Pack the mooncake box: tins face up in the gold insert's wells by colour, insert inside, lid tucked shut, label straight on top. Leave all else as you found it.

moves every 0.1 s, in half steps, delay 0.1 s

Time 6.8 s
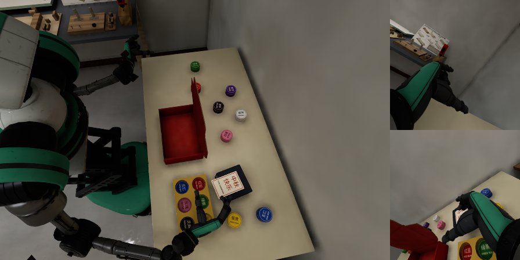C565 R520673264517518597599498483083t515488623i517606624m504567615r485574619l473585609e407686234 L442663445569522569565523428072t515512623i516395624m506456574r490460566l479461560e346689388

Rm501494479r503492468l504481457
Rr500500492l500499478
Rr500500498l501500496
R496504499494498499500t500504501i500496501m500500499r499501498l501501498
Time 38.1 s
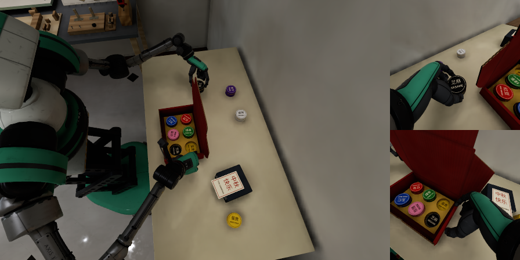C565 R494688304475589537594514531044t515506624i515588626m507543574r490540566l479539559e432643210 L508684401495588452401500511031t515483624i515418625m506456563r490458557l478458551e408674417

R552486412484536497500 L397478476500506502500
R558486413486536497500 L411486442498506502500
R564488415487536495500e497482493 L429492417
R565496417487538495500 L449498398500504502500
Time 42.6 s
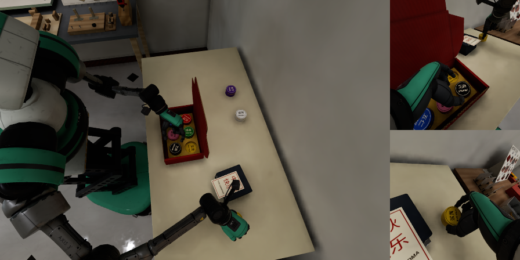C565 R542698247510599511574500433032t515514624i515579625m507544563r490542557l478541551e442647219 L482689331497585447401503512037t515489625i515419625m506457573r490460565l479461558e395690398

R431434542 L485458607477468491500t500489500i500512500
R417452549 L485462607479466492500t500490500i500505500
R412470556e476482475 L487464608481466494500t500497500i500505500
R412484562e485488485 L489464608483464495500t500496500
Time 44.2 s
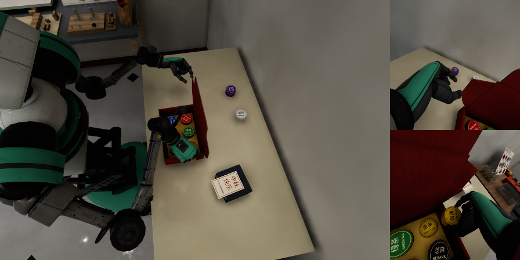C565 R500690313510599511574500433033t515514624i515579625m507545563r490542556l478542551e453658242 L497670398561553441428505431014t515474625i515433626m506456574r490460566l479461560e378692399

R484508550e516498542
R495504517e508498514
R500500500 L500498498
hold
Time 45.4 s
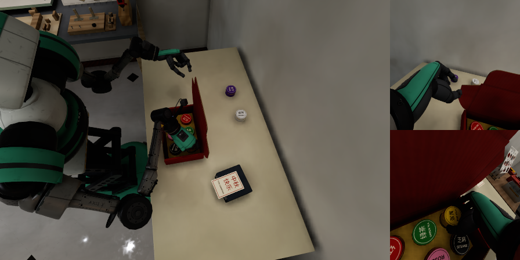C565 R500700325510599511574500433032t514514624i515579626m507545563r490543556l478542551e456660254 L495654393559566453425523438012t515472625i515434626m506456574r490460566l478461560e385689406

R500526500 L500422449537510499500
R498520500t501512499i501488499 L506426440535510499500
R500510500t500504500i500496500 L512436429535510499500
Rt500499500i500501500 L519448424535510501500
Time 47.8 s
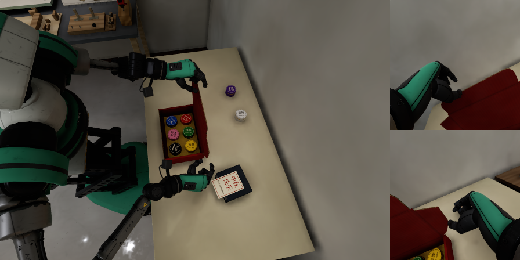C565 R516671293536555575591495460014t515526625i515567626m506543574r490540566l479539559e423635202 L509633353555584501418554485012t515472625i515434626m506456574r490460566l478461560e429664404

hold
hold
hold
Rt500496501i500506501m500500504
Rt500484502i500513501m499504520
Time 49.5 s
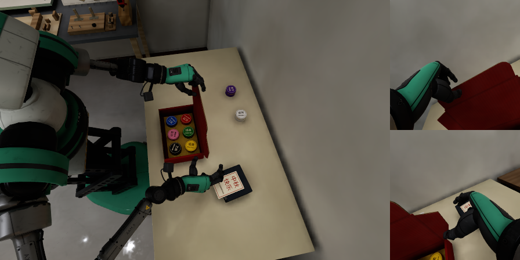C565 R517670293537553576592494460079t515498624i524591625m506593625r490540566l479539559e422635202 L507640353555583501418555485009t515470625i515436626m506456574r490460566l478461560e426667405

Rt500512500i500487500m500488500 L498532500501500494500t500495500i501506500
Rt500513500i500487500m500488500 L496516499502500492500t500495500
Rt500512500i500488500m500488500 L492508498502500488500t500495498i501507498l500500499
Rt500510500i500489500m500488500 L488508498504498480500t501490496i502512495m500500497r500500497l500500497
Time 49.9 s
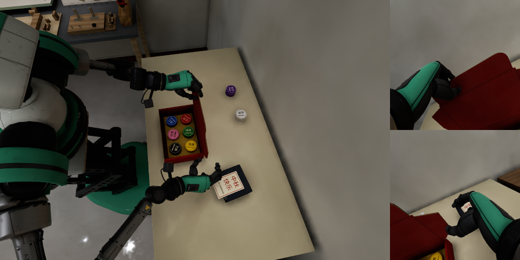C565 R517670293537553576592494460048t515514624i524576625m506578625r490540566l479539559e422635202 L507645353559581502420559485001t515465625i516442626m506456574r490460566l478461560e421670408

Rt500510500i500496500m500496500 L482512497506500471500t501489496i502513495l501500497
Rt500508500i500496500m500495500 L478516496507500465500t501488496m500500497r500500497
Rt501504499i500497499m500497499 L476516495508500461500t502482493i502515494m500500497r500500497l501499498
Rt500499500i500499500m500499500 L476518495508500459500t502480492i503518492m500500497l501500498
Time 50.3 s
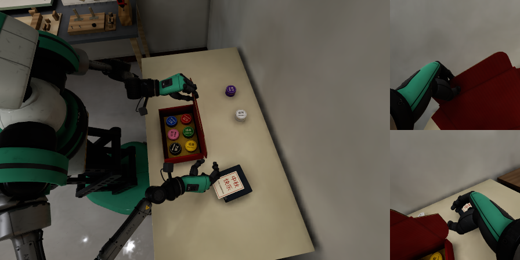C565 R516670293537553576592494460029t515525624i524568625m506569625r490540566l479539559e422635202 L504646353574567505434574487000t515463623i517446624m506456571r490460563l479461557e414674411

Rt500503499i500499500m500499500 L480520496508500457500m500500497r500500497l500500498e448516525
Rt501514497i499495499m500495499r500501498l500500498 L482520497508500457500t502482493i503517493m500500497r500500497l500500498
Rt500502500i500500501m500499500r500500501l500500501 L484520497508500457500i503516493m500500497l500500498
Rt500505499i500497499m500497499r500501500l500500499 L485520495508502457500t502484494m500500497r500499497l500499498
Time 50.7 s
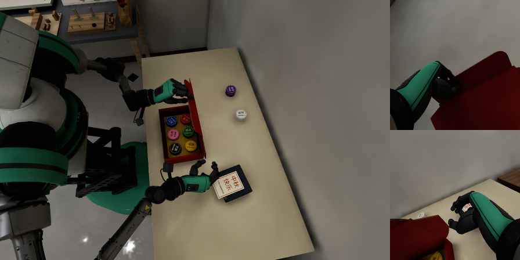C565 R516670293537553576592494460018t516532623i523564624m506565624r490540565l479539558e422635202 L500648352590542509458590492000t516461623i519446624m506456567r490460560l479460554e404678416

Rt499493502i501503501m500502501r500500501l500500501 L487520493508502457500t501486495i500515494m500500497l500499498
Rm500502501 L489520496508500457500t501487495m500500497e487502506
Ri500503501 L491522496508500459500i500514494m500499498r500499499l500499499
L491522496509500463500t501489496i500513495l500499499
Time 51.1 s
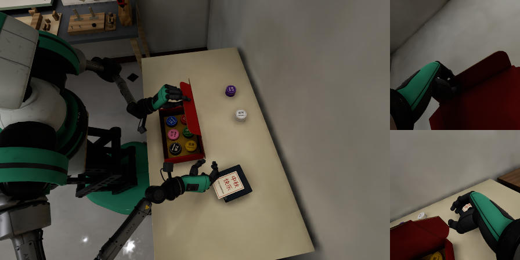C565 R516670293537553576592494460024t515527624i524567625m506567625r490540566l479539559e422635202 L497650352598514510486599497000t516460623i519446625m506456564r490459557l478459552e398679417

L491526496507500475500t501490496i500512495r500499499
L491528496503500486500r499499499
L494532497501500496500t502492497i501512495
L500534498502500502500t501495498r500499499
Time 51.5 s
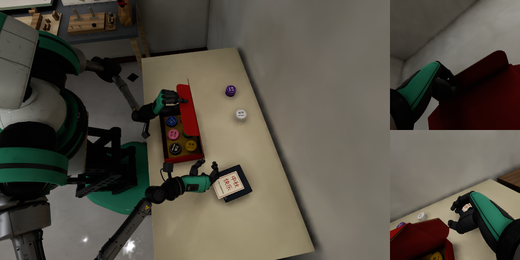C565 R516670293537553576592494460026t515526624i524567626m506567625r490540566l479539559e422635202 L494653351600498510502600500000t516457621i517444625m506455563r490458556l478458551e398680417

L508538502501500506500t501497499i502516494
L512538502498500508500t500499500
L516534503498500508500
L514526503t500498499i502511496
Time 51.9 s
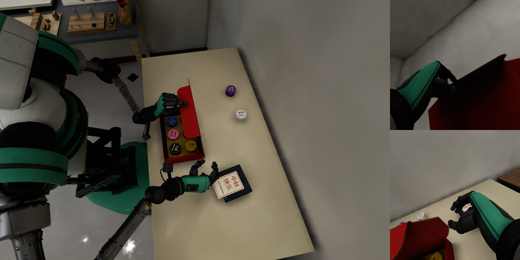C565 R516670293537553576592494460026t515526624i524567626m506567625r490540566l479539559e422635202 L495658351600501510499600499000t516457622i516442626m506455563r490457556l478458551e397680416

Lt500498499i500502500
L502504500501500506500t500499499i500500499
L492486500500500512500t500500499i500501499
L484468499497500518500t500502500i500502499
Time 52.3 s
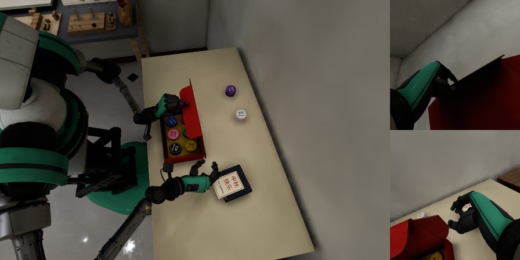C565 R516670293537553576592494460026t515526624i524567626m506567625r490540566l479539559e422635202 L496660351600503509497600500000t516456621i515435627m506455563r490457556l478458551e397681416

R500498500 L480458498495498524500t500503500i500502499
L478450496495498526500t500508502i500499499m500501503r500502502l500501502
L473446495495500526500t499511503m500502504r500501503l500501503e498500502
L469444494495500526500t499510502i500498499m500501507r500502507l501502506e504500499
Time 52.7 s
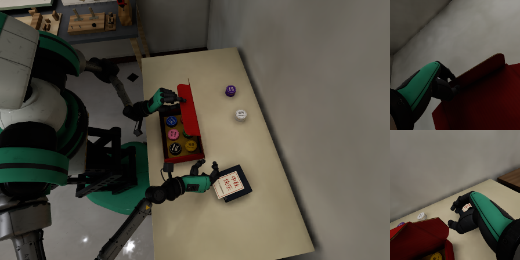C565 R517670293537553576592494460026t515526624i524567626m506567625r490540566l479539559e422635202 L492652350598520510480598496001t516462622i515435626m506456565r490458557l478459552e394681417

L465446493495500524500t499507502l500501504
L464470499492500521500t500506501i500498500l500500503
L471520523481498515500m500500502r500500502l500500502
L483562544469498510500t500503500m500500502r500500502
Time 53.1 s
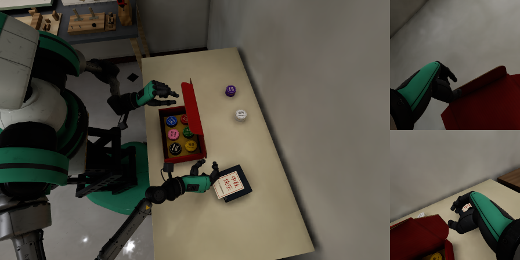C565 R517670293537553576592494460026t515526624i524567626m506567625r490540566l479539559e422635202 L484645350593536508465593491012t515471624i515433625m507456570r490460563l478460557e395681416

L493576558464498509500m500500502r500500502
L496572564464498509500m500500502r500500502l501500501e443478544
L499564569464500509500m500500502e450468549
L502556572465502512500m500500502e454458550
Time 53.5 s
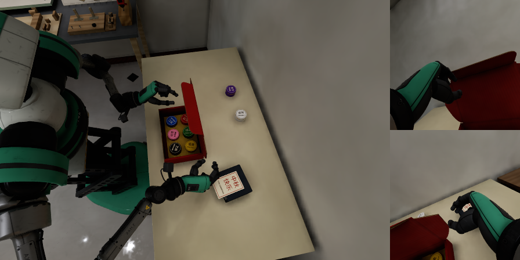C565 R517670293537553576592494460026t515526624i524567626m506567625r490540566l479539559e422635202 L483660361591542499460586469014t515473624i515432625m507457573r490460565l479460558e383680423

L506548574465502514500l500501501e457452551
L507538577464502515500e465442552
L510530575466504516500
L515522570468506516500
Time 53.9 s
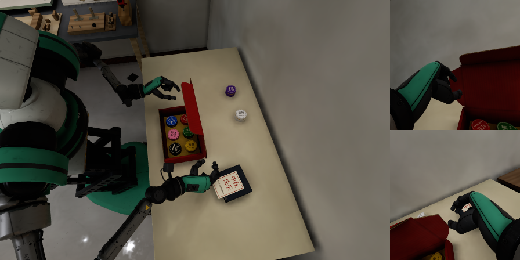C565 R517670293537553576592494460026t515526624i524567626m506567625r490540566l479539559e422635202 L484669376586548485451572450014t515473624i515432625m507457574r490460566l479461559e374670433

L518516565468506518500
L519510557468504518500
L519504547468504518500
L521502541468504520500
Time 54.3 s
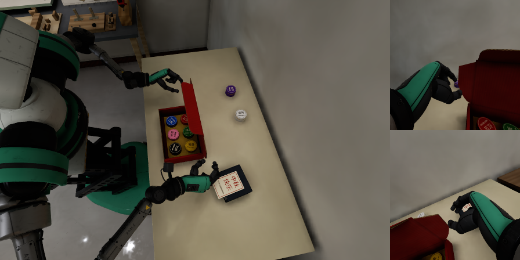C565 R517670293537553576592494460026t515526624i524567626m506567625r490540566l479539559e422635202 L487672387579553469441553439014t515473624i515432625m507457574r490460566l479461560e370657442

L521500537470504521500
L524496533470504521500
L525494529470504521500
L526492525470504521500
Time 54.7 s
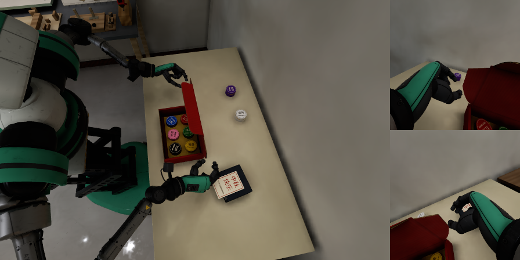C565 R517670293537553576592494460026t515526624i524567626m506567625r490540566l479539559e422635202 L492672394570555455433529432014t515473624i515432625m507457574r490460566l479461560e371648446

L524490523470504521500
L521490518474502517500
L512492511484500509500
hold
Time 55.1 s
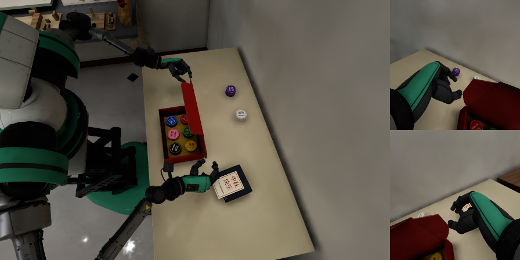C565 R517670293537553576592494460026t515526624i524567626m506567625r490540566l479539559e422635202 L496670397562553442429507430014t515473624i515432625m507457574r490460566l479461560e373643448

hold
hold
R497504516500484500500 L505502483500516502500
R493508533500470500500t500504500i500497500m500497500 L513502466500530502500t500497500i500502500
R494508544500468500500t500506500i500494500m500495500 L516500458500532500500t500495500i500505500
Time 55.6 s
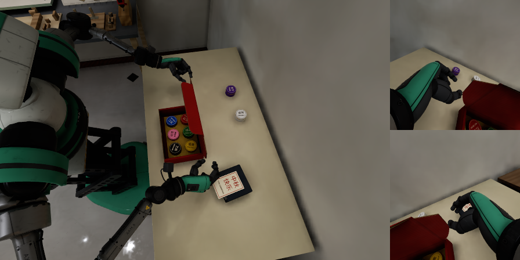C565 R516670294534553578593494463026t515526624i524567626m506567625r490540566l479539559e423635202 L496670396560553440427506432014t515473624i515432625m507457574r490460566l479461560e374642448

R496506542500476500500t500506500m500495500 L512504460500524498500
R496502532500486500500t500505500i500494500m500495500 L507504467500514498500t500496500i500505500
R496500522t500505500i500494500m500495500 L502502478t500496500i501505500
R496500509t500504500i500494500m500495500 Lt500496500i501505500
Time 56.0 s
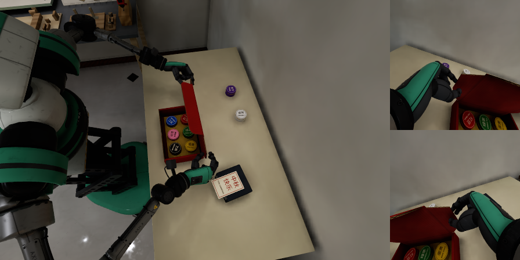C565 R515672302520553582598494480014t515533625i524561626m506562625r490540566l479539559e426637204 L499671388548553430416506446007t515469624i515437625m507457574r490460566l479461560e379645447

Rt500505500i500494500m500495500 Lt500496500i500501500
Rt500505500i500494500m500495500 Lt500496500
Rt500505500i500495500m500495500 Lt500496500
Rt500502499i500498499m500499499 Lt500496500i500499500
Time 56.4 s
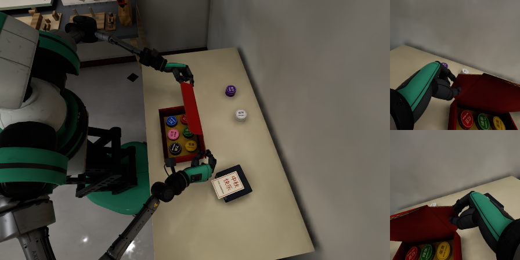C565 R514672304520553582598494481003t515537625i524554626m507556626r490540566l479539559e427638205 L499671387548553430416506447001t515464624i516439626m507457574r490460566l479461560e379646447

Rt501507497i499496498m499497498r500500499l500500499 L500500500t500496500
Rt501513495i498495497m499495497r500500497l501500497 Lt500496500
Rt502515494i498494497m499493496 L498500500t500498499i501505499
R494502499500506500500t502514495r500500497l501501497 L494500497500494502500t500494497i501510497m500500498r500500499l500500499
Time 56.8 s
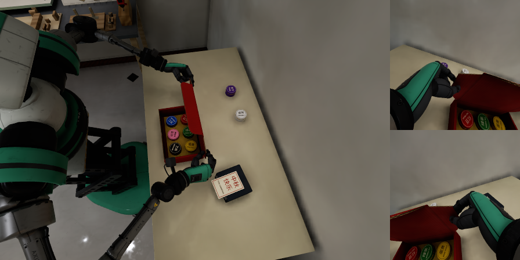C565 R514672304520553582598494481000t515539624i524552625m506555625r490540565l479539558e427638205 L499671387548553430416506447000t516459624i516438626m507457574r490460566l479461560e379646447

R488500498500514500500m500493497r500500497l501500498 L489500494500486502500t500499500i500502500m499500500r499500500l501500500e494506499
R482500499500520500500i499494498l500500498e494502497 L483500491500480500500t500495499i500504499m500500499l500500499
R480500500500522500500r500500497l500500498 L480500490500478498500t501490497i502509497m500500497r500500497l500499498
R475502503500526500500 L476502485500474500500t501488496i502514495l501500497
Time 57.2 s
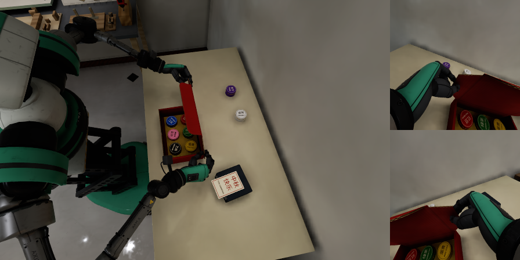C565 R513672304526553581596494473000t515540624i523552625m506556625r491540561l479539555e426639204 L497671387553553434420506440000t515456624i516440626m506457573r490460565l479461559e378647447

R470502506502530500500m499492496r500501497l500501498 L473502481500470500500m500500497l501499497
R463502513502534498500 L472500474498466498500m500500497r500500497
R460502519502536498500 L472502468499466496500m500500497l500500498
R458504526504536499500t504511497m499489495r499501498l500501498 L471504460499464496500t503492497m500500497r500500497l500500498
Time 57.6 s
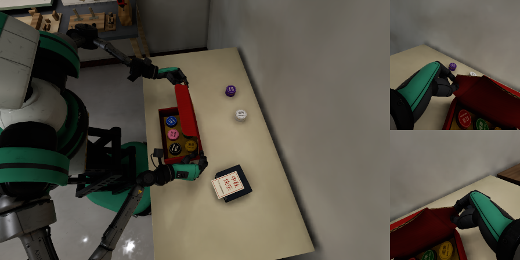C565 R508672304542553574588494454000t513541623i524552625m507557626r491541558l479540553e426642205 L493672384566553447434506425000t514453623i516440625m507456570r490460562l479460556e377655443

R461504533505536497500 L472506454498464498500t505494498m500500497r500500497l500500498
R462506537505534497500t505507498i497491497m499488494r499501499 L477506453497466495500e532582431
R466508536505532497500t504508497i497489496m499490495r500502499 L484508458497468495500t504495498m500500497r500499498l500499498e532570431
R471510533505528497500t503510496i497488495m499493496 L487510463497472495500
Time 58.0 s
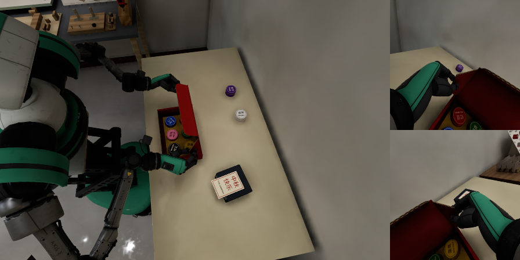C565 R501673307561550561573493432000t514542624i524555626m506555625r490542556l478541551e430656214 L488672378579550465456507411000t515452623i515439626m507456566r490460559l479460553e381671432

R474512530503524496500 L486512467499476496500
R475516524503518496500t502513495i497489496m500497498e512542553 L485514473499480496500t502491496i503515495m500499498r499499499l500499499
R476516520503514496500 L484516477499484496500
R477520516502510498500 L485518483499488496500
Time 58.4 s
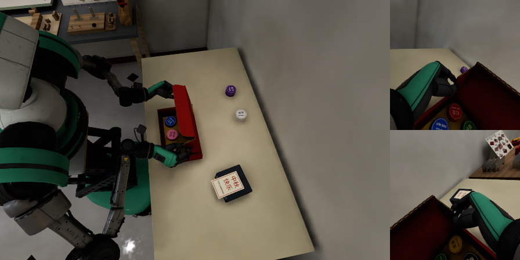C565 R497675311573546550559494420000t516539624i524556626m505553624r490543556l478541551e433668226 L485674373586546479473506404000t516455624i516441625m507456564r490459557l478459552e385681421

R477522512502506498500t501512496e484530521 L482520486499492496500t500489496r500499499
R478526510500502498500e475528511 L480522490499496496500
R478528506500500498500e473522505 L480524490
R480528506500498498500e473516501 L481526492500500498500
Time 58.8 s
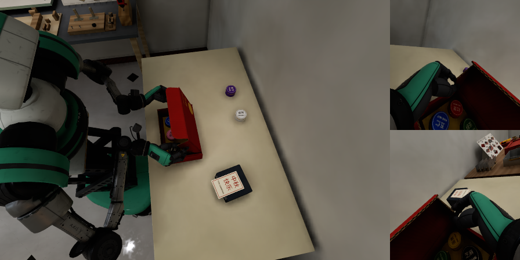C565 R493678312578542546553494415000t516540624i524557627m506554624r490543556l478541551e430673230 L482677371589543485481506402000t516455624i517440625m507455562r490458556l478458551e383684417

R483528505t499511496m500496499e474514499 L483526495
R487528504500496500500e474514497 L487526495500502500500
R489526502e476510495 L488524498500502500500
R492526498500498502500 L487524502
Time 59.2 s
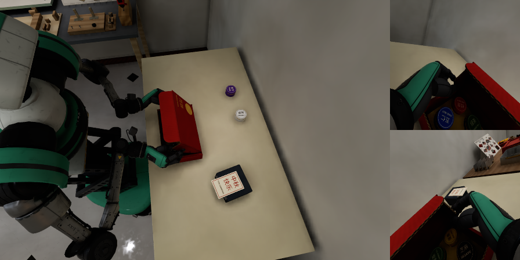C565 R489682311580540546552493415000t516540624i524558627m506554625r490543556l478541551e425676229 L478681370590541486482507402000t516455624i517440626m507455562r490458556l478458551e380684417

R494524497 L491522504
R498518500 L495516503
Ri497487495
hold
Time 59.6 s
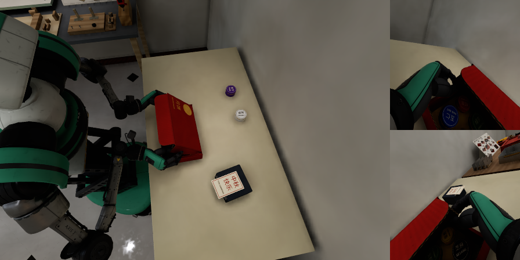C565 R487685310580539546552493415000t515540624i524556627m506554625r490543556l478541551e422676228 L476685371591540486482507402000t516455624i517441625m507455562r490458556l478458551e377683419

hold
R501510506t501520492i496482492m499492496r500500501l500500501 Lt501494498i500507498
R501512506t503529485i495478489m499488493 Lt501500500i500501500
R499514504 Lt500501500i500499500
R499514504t503529485 L500502498t500502500i500499500
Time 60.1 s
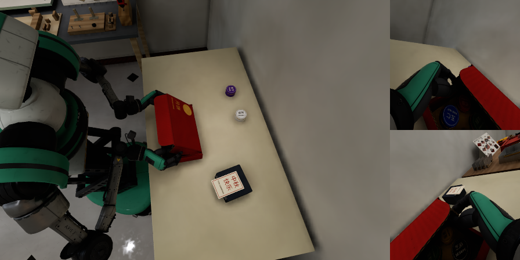C565 R487685310580539546552493415000t515540624i522555626m506553625r490543556l478541551e422676228 L476685371590540486482507402000t515456624i516440626m507455562r490458556l478458551e377683419

Rt501529485r500500499l500500499 L489502496t500502500i500498500
R499510506 L476500495t500503500i500498500
L462498497t500511500i500494499m500501504r500500503l501502502e481492513
L451496499t500511500i499494499m500501506r500501504l501502503e476486518
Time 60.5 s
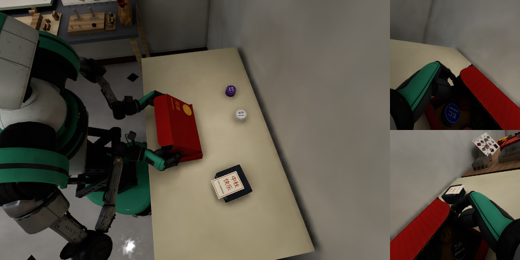C565 R487686309580539545552494415000t517540624i525554626m506553624r490543556l478541551e422677228 L474685371590541485481507402000t516458624i516437626m507455562r490458556l478458551e376683419

L447496508t500510500i499496499m500500507r500503505l500502506
L455496520500502500500t499506500i499498500m500500506r500501505
L496512544506512503500t499509500i499494500m499500506r500500504
L540528565513524509500t500509500m499501504r500499503l501500502
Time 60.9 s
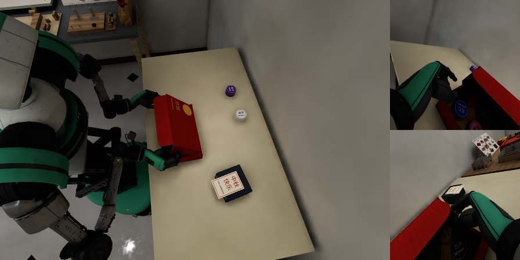C565 R487686309580539545552494415000t517540624i525554626m506553624r490543556l478541551e421677228 L464684372590541485480507402011t515470624i515432625m507456570r490460562l478461557e370679424

L569530575516530511500i500497500m500500502r500500502l501500502
L574520569518532512500m500500501r500500502
R501508504t499529485i493478489m500490494 L574502557520534512500i500501500e522422553
L575480543520534510500e528430542
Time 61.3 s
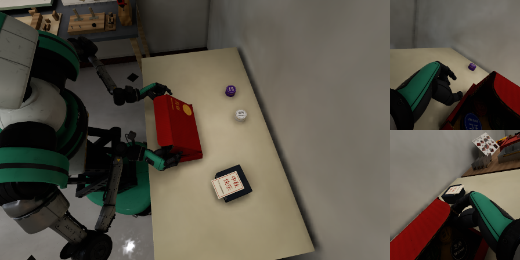C565 R487686309580540545551494415000t517540624i525554626m506553624r490543556l478541551e421677228 L474690384583548473462515409022t515478624i515427625m506457574r490460565l479461559e370663438

L575448525520532510500
Rm498490495 L571424504518530510500
L560406483517526507500
L548400471515520505500
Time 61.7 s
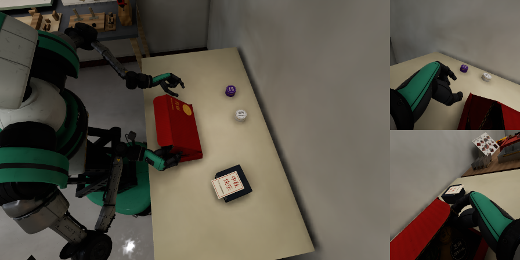C565 R487687309580540545551494415000t517540624i525554626m508553624r490543556l478541551e421676228 L488681389572559463442523422022t515479624i515427625m506457574r490459566l479461559e376652444

L537396456515518505500
L529400447515518507500e569500491
L515408434518520510500e578498485
L501420423522522512500e584498478
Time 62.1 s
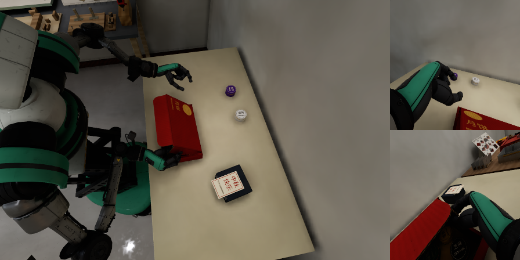C565 R487687309580540545551494415000t517540624i525554626m507553624r490543556l478541551e421677228 L496661381565566461431529434022t515479624i515427625m506457574r490459566l479461559e388651444

L484440415526524515500e583496473
L472464415526526515500
L462484415525526517500
L453498417525524519500
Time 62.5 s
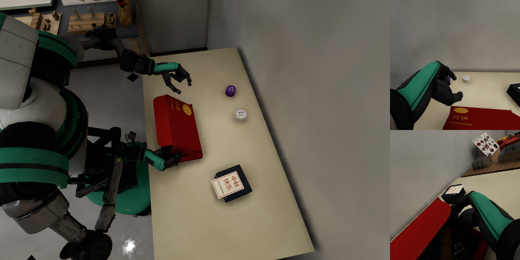C565 R487687309580540545552494415000t517540624i525554626m507553624r490543556l478541551e421677228 L493649365552578464419531451022t515479624i515427625m506457574r490459566l479461559e404651438

L447508418526524521500
Rt498530485m498491496 L442518419526524521500
L442524423525522519500e563496451
L446528432521518518500e554496453
